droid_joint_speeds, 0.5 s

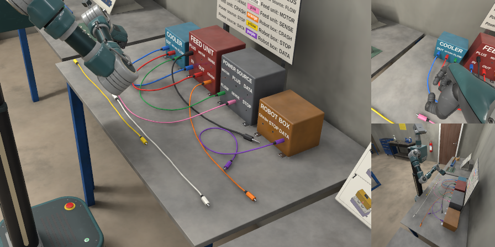R joints 37 23 -75 119 12 -74 87, 398 133 141, -6 42 -91, 99 10 -2, 10, tips 17 29 106, 18 65 108, 6 43 74, -10 40 66, -22 39 59. Torso joints 808. Base. Camera -196 -1547 989, 39 72 -57, 88 -48 0

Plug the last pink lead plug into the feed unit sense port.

[0.04, 0.01, -0.04, -0.01, -0.07, -0.05, 0.06, 0.89, 0.000, 0.000, 0.000, 0.000, 0.000, 0.000, 0.000, 0.000, 0.000, 0.000, 0.000, 0.000, 0.000, 0.000, 0.000, 0.000, 0.000, 0.000, 0.000]
